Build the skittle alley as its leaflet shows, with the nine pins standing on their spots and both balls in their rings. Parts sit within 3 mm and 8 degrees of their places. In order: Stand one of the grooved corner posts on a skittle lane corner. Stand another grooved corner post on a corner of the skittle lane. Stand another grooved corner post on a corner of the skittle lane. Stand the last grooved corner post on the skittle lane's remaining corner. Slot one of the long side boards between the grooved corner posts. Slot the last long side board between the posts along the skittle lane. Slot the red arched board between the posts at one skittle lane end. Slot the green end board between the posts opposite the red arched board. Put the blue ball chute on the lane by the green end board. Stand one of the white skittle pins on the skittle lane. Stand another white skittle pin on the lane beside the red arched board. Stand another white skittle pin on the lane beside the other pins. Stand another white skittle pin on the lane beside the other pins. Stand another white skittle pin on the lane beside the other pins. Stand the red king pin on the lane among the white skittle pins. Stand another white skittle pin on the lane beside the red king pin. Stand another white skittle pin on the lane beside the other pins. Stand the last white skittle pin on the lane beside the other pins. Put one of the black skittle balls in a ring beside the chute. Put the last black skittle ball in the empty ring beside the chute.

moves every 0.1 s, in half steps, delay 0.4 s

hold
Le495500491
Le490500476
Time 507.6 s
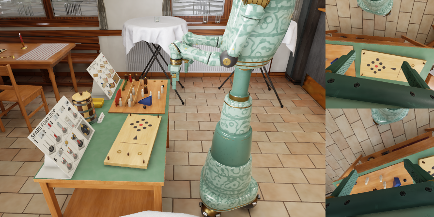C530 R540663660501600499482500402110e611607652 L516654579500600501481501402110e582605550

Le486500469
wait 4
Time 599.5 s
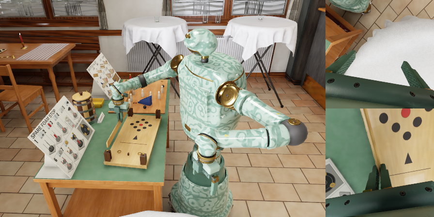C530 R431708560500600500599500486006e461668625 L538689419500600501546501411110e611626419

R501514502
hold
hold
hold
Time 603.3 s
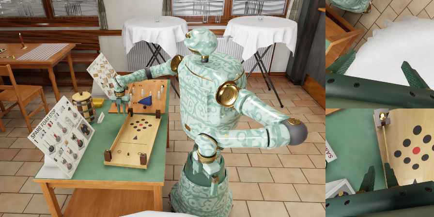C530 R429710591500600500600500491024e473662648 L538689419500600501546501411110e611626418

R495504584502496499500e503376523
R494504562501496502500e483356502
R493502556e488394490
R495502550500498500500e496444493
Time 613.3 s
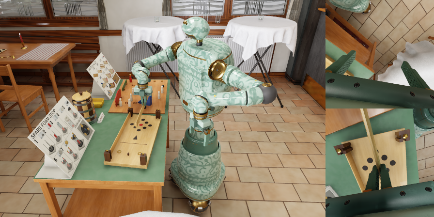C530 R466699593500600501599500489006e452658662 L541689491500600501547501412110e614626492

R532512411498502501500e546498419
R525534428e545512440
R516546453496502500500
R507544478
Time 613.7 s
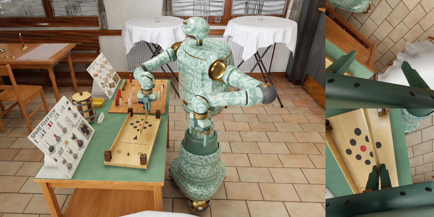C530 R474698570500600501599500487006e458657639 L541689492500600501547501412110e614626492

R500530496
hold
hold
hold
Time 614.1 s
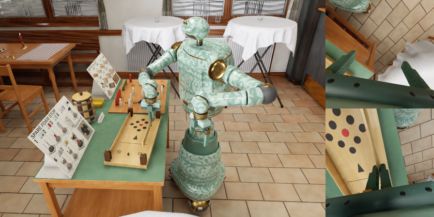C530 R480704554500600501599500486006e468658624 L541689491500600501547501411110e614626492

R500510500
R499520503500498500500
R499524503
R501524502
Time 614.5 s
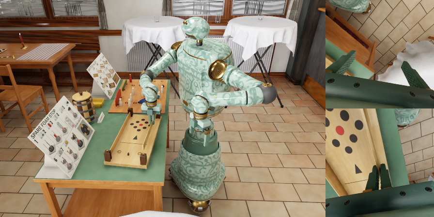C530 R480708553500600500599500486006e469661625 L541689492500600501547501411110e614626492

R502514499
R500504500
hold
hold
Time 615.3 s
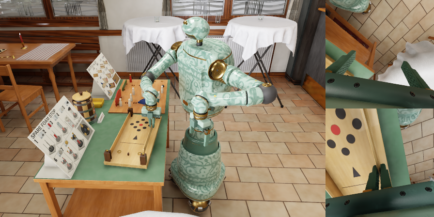C530 R480714553500600500599500486006e470664625 L541689492500600501547501412110e614626492

R500532500
R502522499
R500510500
hold
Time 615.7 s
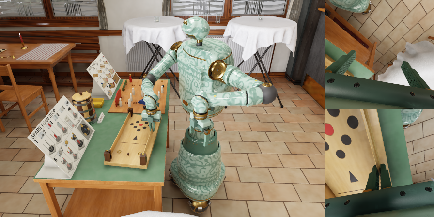C530 R480722554500600500599500486006e472668626 L541689492500600501547501411110e614626492

hold
hold
R500498500
hold
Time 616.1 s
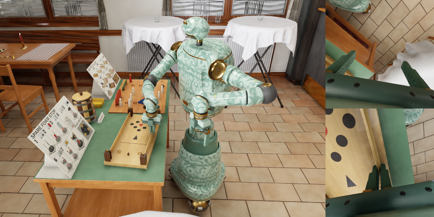C530 R480726553500600500599500486006e474670626 L541689492500600501547501412110e614626492

hold
hold
R500500500500500500518
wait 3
R501490502
R501470502
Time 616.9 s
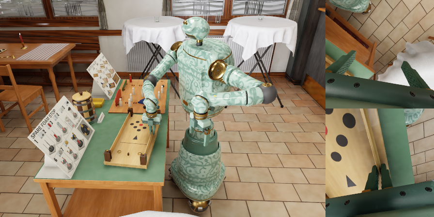C530 R480726553500600500599500487022e474670626 L541689492500600501547501412110e614626492

R497448506
R490428519
R479426538
R463450563502498499500
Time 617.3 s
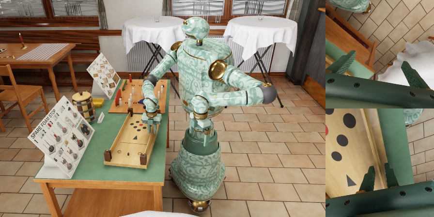C530 R480724553500600500599500487024e474670626 L541689492500600501547501412110e614626492

R450472581
R446486590502498499500
R446492592e465502588
R446494592502498499500e472504589
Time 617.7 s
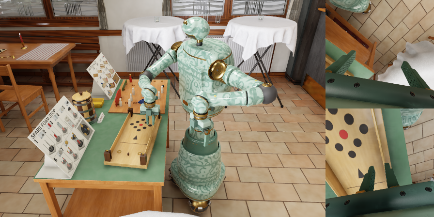C530 R477710559500600499599500487024e467664629 L541689491500600501547501412110e614626492

R446494590e478500591
R445496592502498499500
R446494592502496499500
R446494592
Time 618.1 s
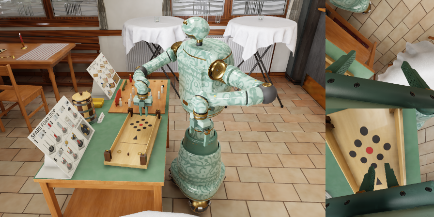C530 R465707578500600500599500488024e457662647 L541689492500600501547501412110e614626492

R446494590502498499500e502496585
R446496592
R446494590501498502500
R446494590
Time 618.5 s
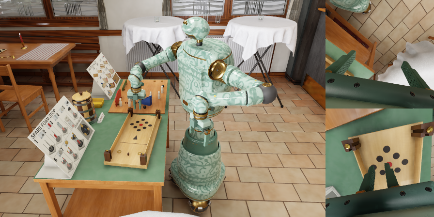C530 R453706598500600500600500490024e453662667 L541689492500600501547501412110e614626492

R446494590502498499500
R446494590502498499500e519490567
R447492589500498500500e521492561
R446494592501498502500
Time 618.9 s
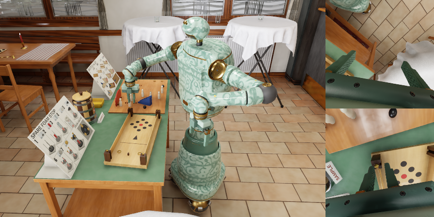C530 R441705617500600500600500492024e454660686 L541689492500600501547501412110e614626492

R446494592501498502500
R446492590500498500500
R446492587502498499500
R447494589503498501500
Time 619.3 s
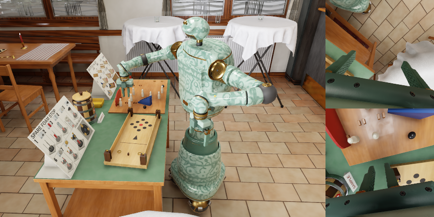C530 R429703637500600500600500493024e458658701 L541689492500600501547501412110e614626492

R450500585501498502500
R454512576
R465526559500498500500
R479534534
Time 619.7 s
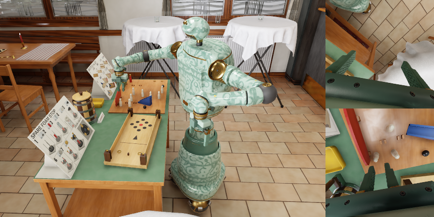C530 R417702657501600500600499495024e462654711 L541689492500600501547501412110e614626492

R493530513501500502500
R499516503
hold
hold
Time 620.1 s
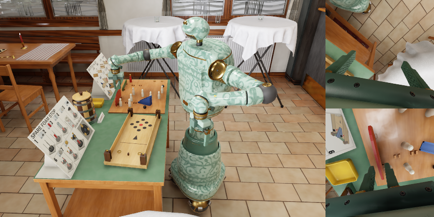C530 R408706672501600500600499497024e465653715 L541689492500600501547501412110e614626492

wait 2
R499512498
R497524499
R497530499
R500530500
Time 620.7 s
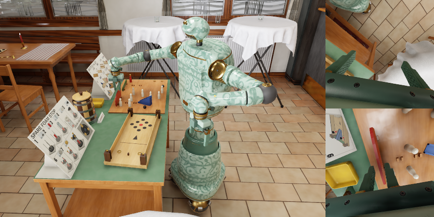C530 R407709672500600500600500497024e466654715 L541689492500600501547501412110e614626492

R500538500
R500540500
R500526500
hold
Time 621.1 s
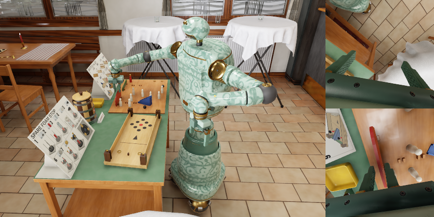C530 R407714672500600500600500497024e466656714 L541689492500600501547501411110e614626492

R501500502
hold
R500498500500500500476
R502498499
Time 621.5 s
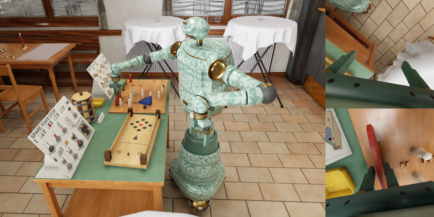C530 R407721672500600500600500497024e466659713 L541689492500600501547501412110e614626492

hold
hold
R500496500
R500476500
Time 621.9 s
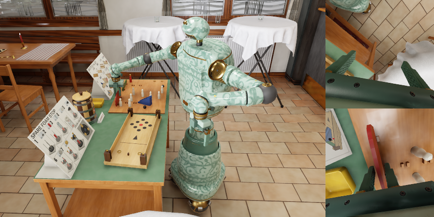C530 R407721672500600500600500497015e466659713 L541689492500600501547501412110e614626492

R500450500
R504426495500504500500
R512414489500510500500
R525426475499520498500
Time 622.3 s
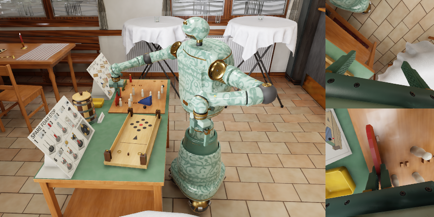C530 R407721672500600500600500497006e466659713 L541689492500600501547501412110e614626492

R537448463499528498500
R541472453499534498500
R542484451499536498500
R544490450499536498500
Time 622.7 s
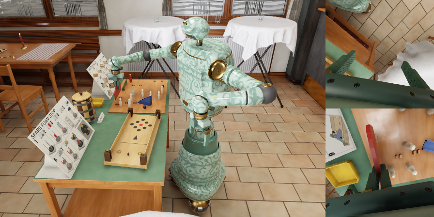C530 R408704670499600500600501491006e465653715 L541689492500600501547501412110e614626492

R545490452499538498500
R545490452500538500500
R544490450500536500500
R544490450499536498500
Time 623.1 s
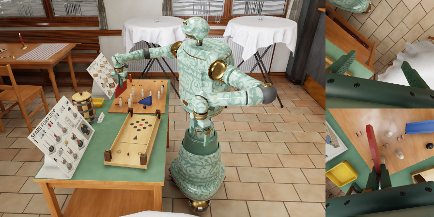C530 R417699660500600500594500466006e464650716 L541689492500600501547501412110e614626492

R543490453497536499500
R543490453497536499500
R545490452499538498500e485504472
R545490452499538498500
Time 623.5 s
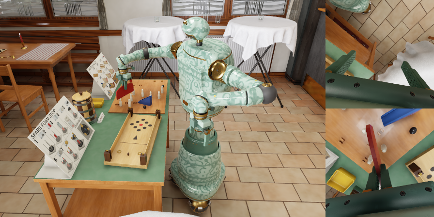C530 R427697649500600501581501441006e462649713 L541689492500600501547501412110e614626492

R544490450500536500500
R544490450500536500500
R543490453499538498500
R543490453497538499500
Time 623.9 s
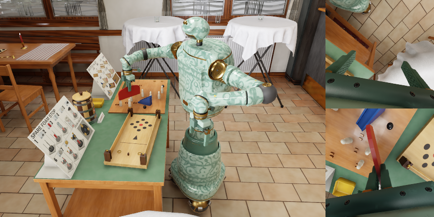C530 R436695639500600500561500421006e459649708 L541689492500600501547501412110e614626492

R545488452498536501500
R543488453500536500500
R545490452499538498500
R542490451499538498500
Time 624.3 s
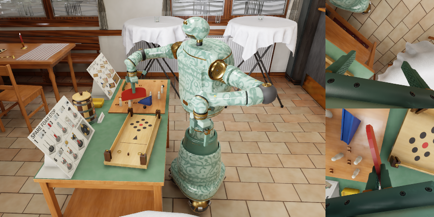C530 R446693628500600500536500407006e455647700 L541689492500600501547501412110e614626492

R541494453499536498500e486494448
R538514460497530499500
R529538469498524501500
R516544483500514500500
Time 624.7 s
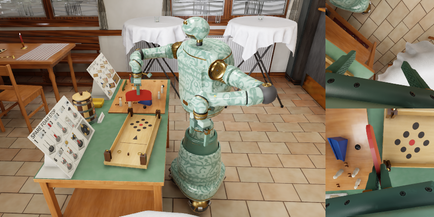C530 R455691617500600500509500400006e451644691 L541689492500600501547501412110e614626492

R508538494
R502522499
R500506500
hold
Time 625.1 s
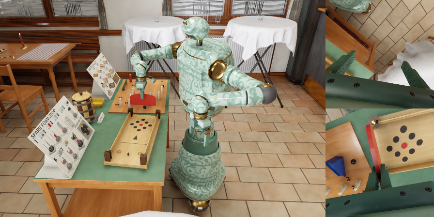C530 R463695609500600500488500401006e449645681 L541689492500600501547501412110e614626492

hold
R501508502
R499518503
R499524503
R501524502
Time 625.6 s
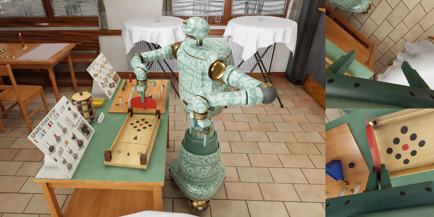C530 R463700609500600500487500401006e449649680 L541689492500600501547501412110e614626492

R500514500
hold
hold
R503520501
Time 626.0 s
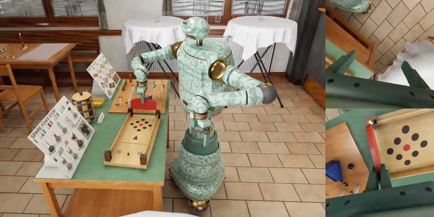C530 R463703609501600500487500401006e450651681 L541689492500600501547501412110e614626492

R501542502e513534502
R500548500
R500542500
R500532500
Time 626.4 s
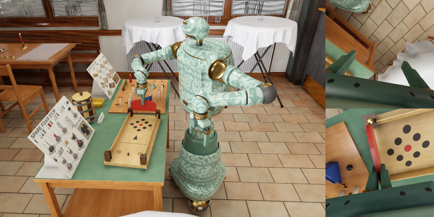C530 R463705609500600500487500401006e450652681 L541689492500600501547501412110e614626492

R500520500
R501510502
hold
hold
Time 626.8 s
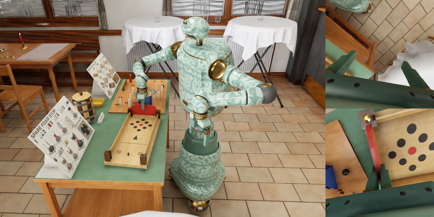C530 R463715609501600500487500401006e453659681 L541689492500600501547501412110e614626492

R500498500
hold
hold
hold
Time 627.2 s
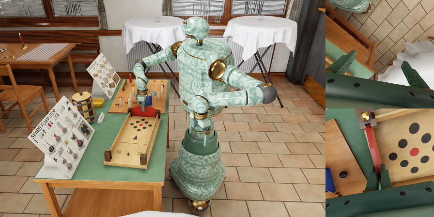C530 R463717609501600500487500401006e454661681 L541689492500600501547501412110e614626492

R500500500500500500518
hold
hold
hold
R501490502
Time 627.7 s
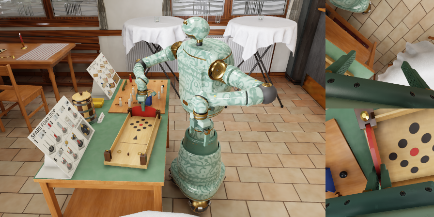C530 R463717609501600500487500401006e454661681 L541689492500600501547501412110e614626492

R501470502
R500446504
R497422511500496500500
R490416528500490500500
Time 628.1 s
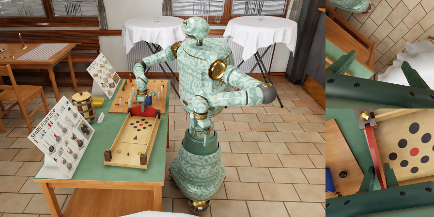C530 R463717609501600500487500401024e454661681 L541689492500600501547501412110e614626492

R477440560500478500500
R468468585500470500500e520486585
R462494595502466499500
R461510597502464499500
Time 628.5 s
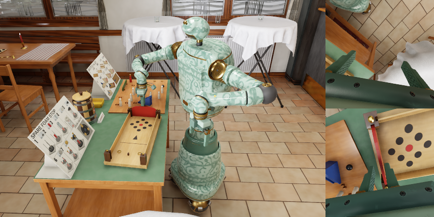C530 R462704611500600500489500401024e451653682 L541689491500600501547501412110e614626492

R460514600503462501500
R460512600503462501500
R460512600501464502500
R459514598501464502500
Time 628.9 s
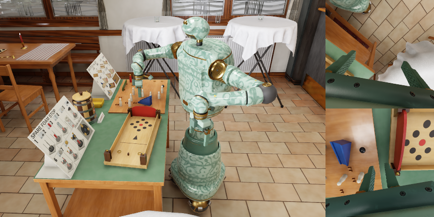C530 R455698629500600499512499401024e454648699 L541689492500600501547501411110e614626492

R459514598502462499500
R461512597502462499500
R462512599501464502500
R461512597501464502500
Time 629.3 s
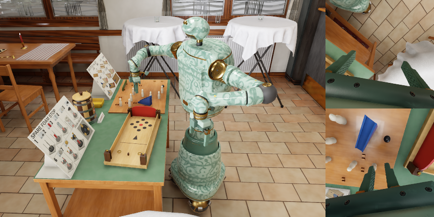C530 R446702650500600500539500408024e465645718 L541689492500600501547501412110e614626492

R461512597501462502500
R461512597501462502500
R461512597500464500500
R461512597502462499500
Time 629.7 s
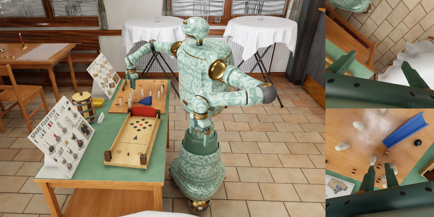C530 R437705672500600500563500422024e476638730 L541689492500600501547501412110e614626492

R461512597501462502500
R459512598501462502500
R461512597501464502500
R461514597503464501500
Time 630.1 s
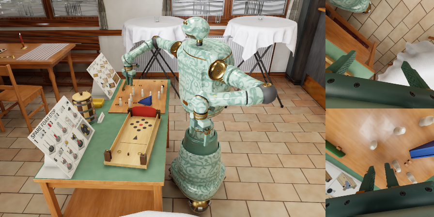C530 R428708693501600499582499442024e482632736 L541689492500600501547501412110e614626492

R460514596503462501500
R462516590501464502500
R466522581501468502500
R475532563501476502500
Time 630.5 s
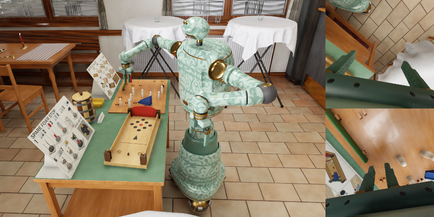C530 R419710715500600499594499467024e484630737 L541689492500600501547501411110e614626492

R485536535503486501500
R493532513503492501500
R498518501
R500504500500500500500
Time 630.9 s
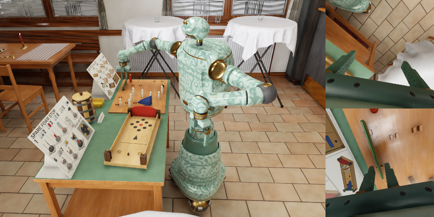C530 R411715734500600499600500492024e481635734 L541689492500600501547501412110e614626492

hold
hold
hold
hold
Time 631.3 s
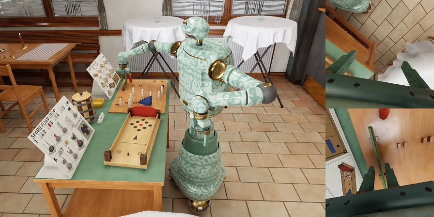C530 R410720737500600500600500497024e478640732 L541689492500600501547501412110e614626492

R501500497
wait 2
R498512501
R497526499
R497540499
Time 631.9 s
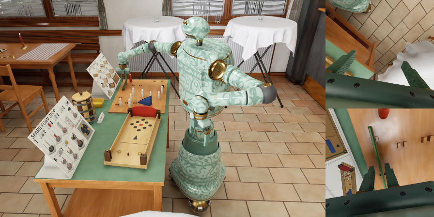C530 R410720737500600500600500497024e478640732 L541689492500600501547501412110e614626492

R500544500
R502530499
hold
hold
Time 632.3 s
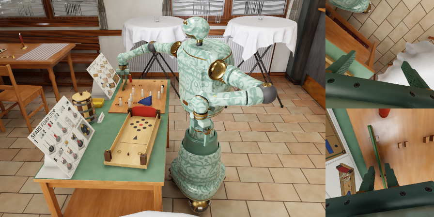C530 R410723737500600500600500497024e477642731 L541689492500600501547501412110e614626492

hold
R500498500500500500476
hold
hold
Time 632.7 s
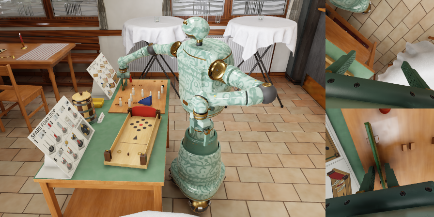C530 R410730737500600500600500497024e475645729 L541689492500600501547501412110e614626492

hold
R501496502
R501476502
R500452496
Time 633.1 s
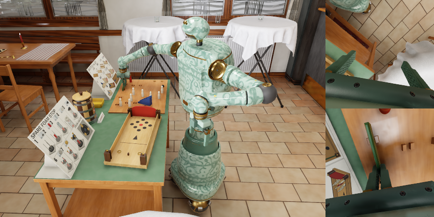C530 R410729737500600500600500497006e475645729 L541689492500600501547501412110e614626492

R503434476500494500500
R504430452500486500500
R506448425500480500500
R508472403499476498500
R509486396499472498500
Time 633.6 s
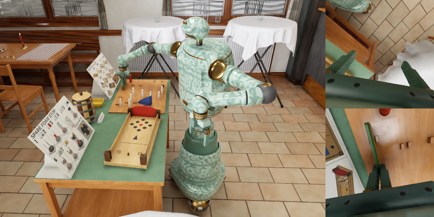C530 R410724736500600500600500497006e477642731 L541689492500600501547501412110e614626492

R508488394499470498500
R509488393500472500500
R509490393500472500500e479510482
R508490394499472498500e474512476
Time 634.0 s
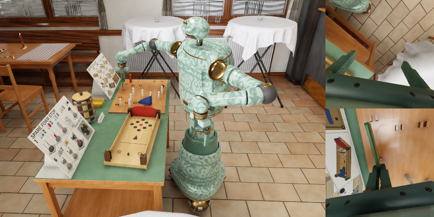C530 R411713721500600501599500510006e479637733 L541689492500600501547501412110e614626492

R508488394497472499500e471524470
R509490396500472500500e468526465
R509490396500472500500
R508488394500472500500
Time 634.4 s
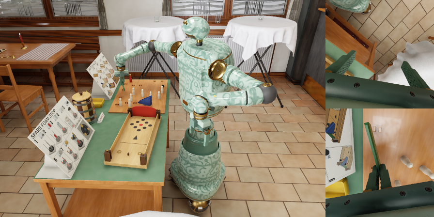C530 R413711698500600501595500532006e476639730 L541689492500600501547501412110e614626492

R508488394500472500500
R509488396500474500500
R509488396498474501500
R509488396498472501500
